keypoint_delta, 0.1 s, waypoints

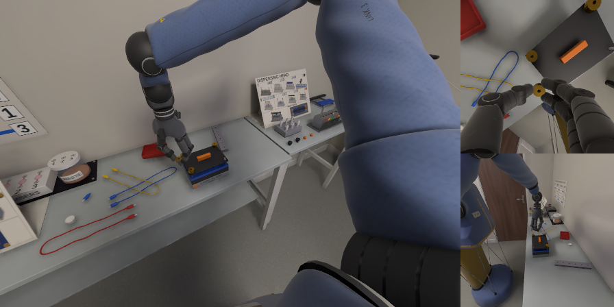R -202 438 473, 1 100 0, 97 -1 -24, 12, tips 0 -18 176, 15 16 177, -15 18 178. Base. Camera 591, 0 66 75, 100 0 0

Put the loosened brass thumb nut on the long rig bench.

R458521489513501505482501495t500511496i500494497m500490496 B500500500
